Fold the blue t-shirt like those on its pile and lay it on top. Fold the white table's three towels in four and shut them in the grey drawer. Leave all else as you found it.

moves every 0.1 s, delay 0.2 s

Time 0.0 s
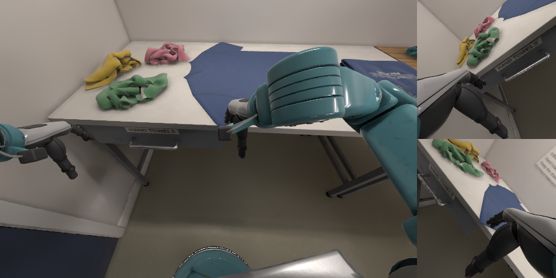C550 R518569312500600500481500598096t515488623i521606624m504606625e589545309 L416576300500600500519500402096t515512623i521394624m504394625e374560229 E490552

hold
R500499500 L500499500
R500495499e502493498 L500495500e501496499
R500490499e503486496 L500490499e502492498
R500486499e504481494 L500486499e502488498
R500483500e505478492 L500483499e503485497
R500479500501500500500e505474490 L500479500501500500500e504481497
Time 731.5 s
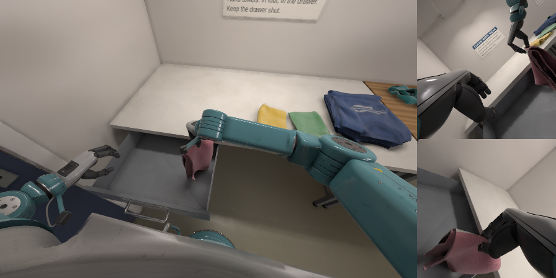C550 R488608335499600503452497588003t511531624i521547624m503551628e570564290 L417605310522583551467556424034t515478624i521429625m505428625e389563199 E512552

R502500501499487500500
R502499501499487500500
R503499501499487500500
R502500500499487500500e505492502
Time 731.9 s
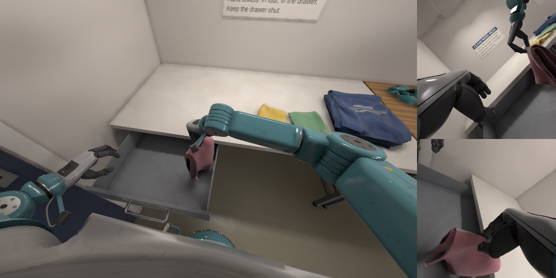C550 R488608335499600502439498579003t512531624i521547625m503550628e573562291 L417605310522583552467556424034t515478624i521429625m505428625e389563199 E512552

R502500500499488499500
R503500500499488499500
R503500499499487499500
R503500499499487499500
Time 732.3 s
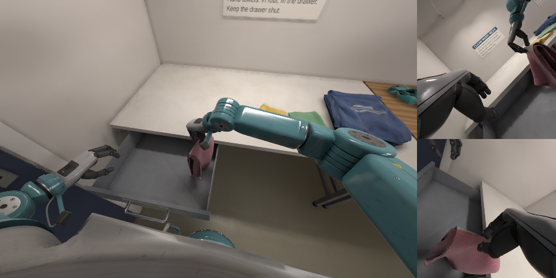C550 R490608336500600500423500564003t513531624i521547625m503550627e575559291 L417605310522583552467556424034t515478624i521429625m505428625e389563199 E512552

R503500499499488499500
R503501500500488499500
R503501500500487499500
R503502499499487499500
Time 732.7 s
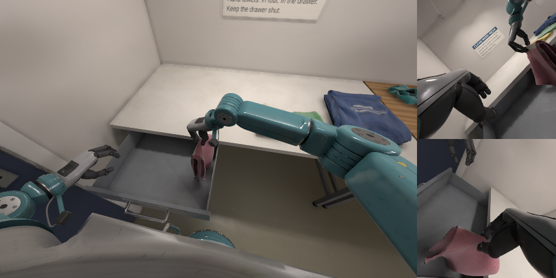C550 R491608335501600499413502549003t513531624i521548625m503550627e576558292 L417605310522583551467556424034t515478624i521429625m505428625e389563199 E512552

R503502499499488498500
R504502499499488498500
R504501499499488499500
R503501499499490499500
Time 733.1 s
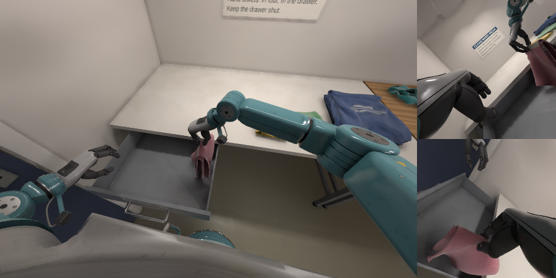C550 R492609335504600499405504532003t514530624i521548625m503549627e575558292 L417605310522583551467556424034t515478624i521429625m505428625e389563199 E512552

R502501499500492499500
hold
hold
hold
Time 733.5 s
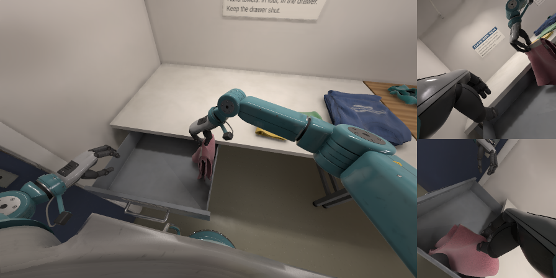C550 R494609335505600499402505518003t515530624i521548625m503549627e573558292 L417605310522583551467556424034t515478624i521429625m505428625e389563199 E512552

hold
hold
R501500500 L501500500
R504500500 L503500502500501500500 B500500503
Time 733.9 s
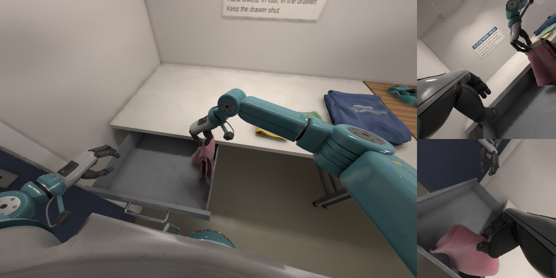C550 R494610335505600499402505517003t515530624i521548625m503549627e573558292 L417605310522583551467556424034t515478624i521429625m505428625e389563199 E512552

R509500500500502500500 L507500505500502500500 B500501508
R512500500500503500500 L510500508500503500500 B500502513
R515500500500503500500 L512500509500503500500 B500502517
R517499499500503500500 L514500509500504500500 B500502518
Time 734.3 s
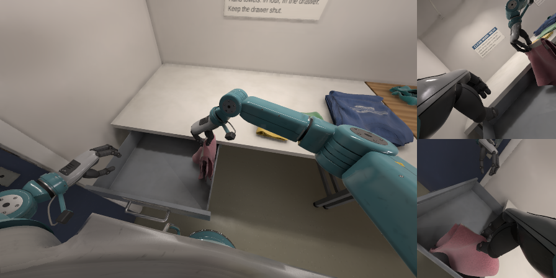C550 R496610335505600499402505518003t515530624i521548625m503549627e575558292 L418605311523583551466556425034t515478624i521429625m505428625e388562201 E512552

R517499499500504500500 L515500509500504500500 B500502518
R516500499500503500500e515497496 L513500509500503500500 B500501516
R513500499499502500500 L511500507500503500500 B500501514
R510500499499502500500 L508500505 B500501510
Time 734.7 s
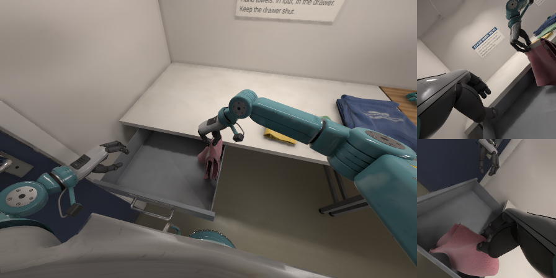C550 R502609335505600499403505524003t515530624i521548625m503549627e582558290 L424605315526583550462556426034t515478624i521429625m505428625e380559209 E512552

R504500499500501500500 L504500502
hold
hold
hold
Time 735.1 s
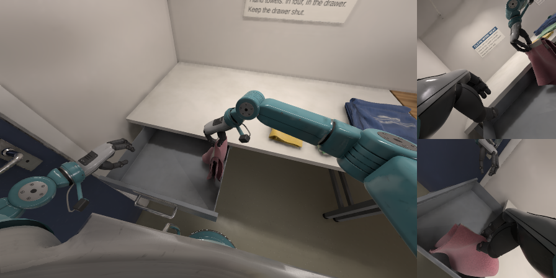C550 R507610334505600499404505526003t515530624i521548625m503549627e586558289 L428605317527583549460556427034t515478624i521429625m505428625e375553217 E512552

hold
L500500500
hold
hold
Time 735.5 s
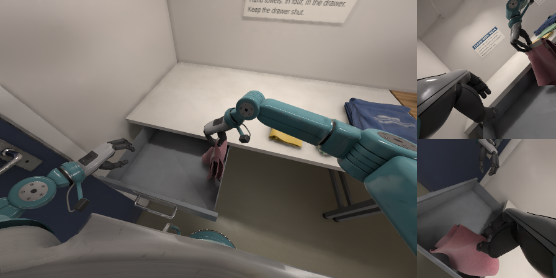C550 R507610334505600499404505526003t515530624i521548625m503549627e585558289 L428605317527583549460556427034t515478624i521429625m505428625e375553217 E512552

hold
E486502
E458506
E425512
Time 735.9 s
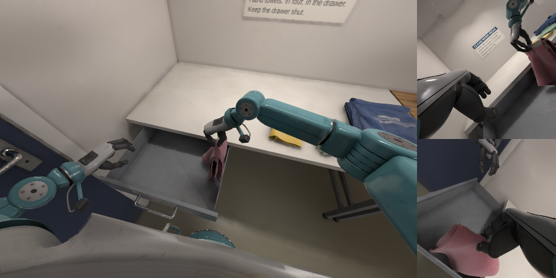C550 R507610334505600499404505526003t515530624i521548625m503549627e585558289 L428605317527583549460556427034t515478624i521429625m505428625e375553217 E512552

E400516
E390518
E400516
E428512
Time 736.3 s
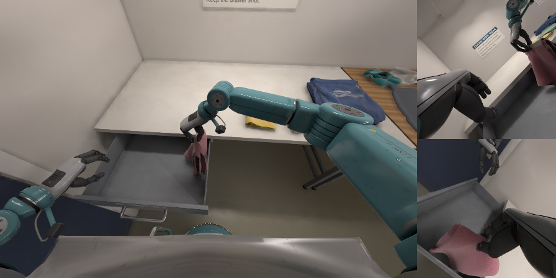C553 R480609333505600500400505500003t515530624i521548625m503549627e568557310 L408604296513583555481556420034t515478624i521429625m505428625e383552185 E497554

hold
hold
hold
hold
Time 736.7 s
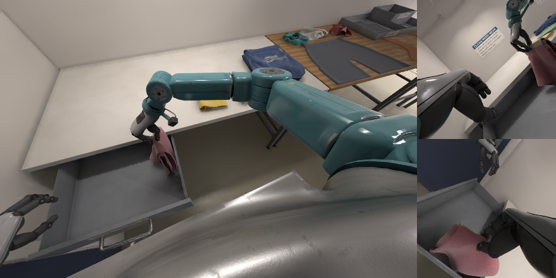C556 R447608320505600502406505465003t515530624i521548625m503549627e537556329 L393604260493583556510556418034t515478624i521429625m505428625e408551148 E476558

hold
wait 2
L500501505e491497504
L501503509500499500500e484495509
L501506514500497500500e477495515
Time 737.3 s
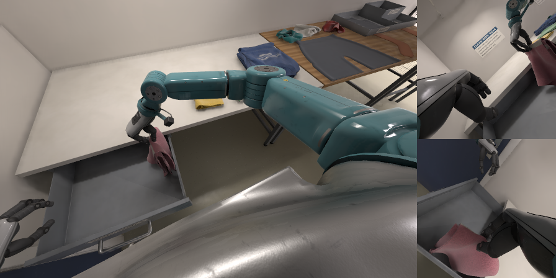C556 R445608319505600502407505463003t515530624i521548625m503549627e536556330 L392604258492583556512556418034t515478624i521429625m505428625e410551146 E475558

L502509521500496500500e472500521
L504510526499495500500e469505529
L506510527499495500500e470506531
L509509525499495500500e472505533
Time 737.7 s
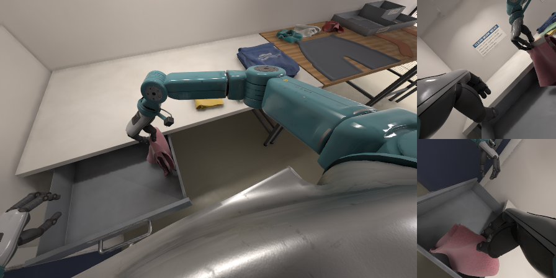C556 R445608319505600502407505463003t515530624i521548625m503549627e535556330 L393606264491583555515556419034t515478624i521429625m505428625e400550153 E475558

L510508523499495500500
L511507521499496500500
L512507519499496500500
L515506518499496500500
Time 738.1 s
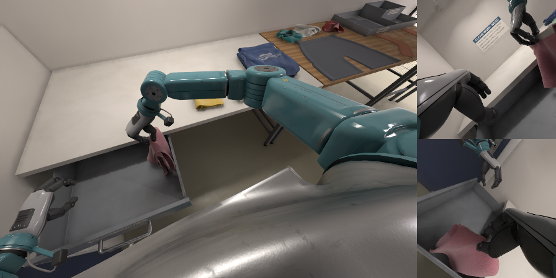C556 R445608319505600502407505463003t515530624i521548625m503549627e536556330 L396610275486584553521555419034t515478624i521429625m505428625e388553166 E475558

L518505519500497500500
L519504519500497499500
L520504519500497499500
L523504518499497500500
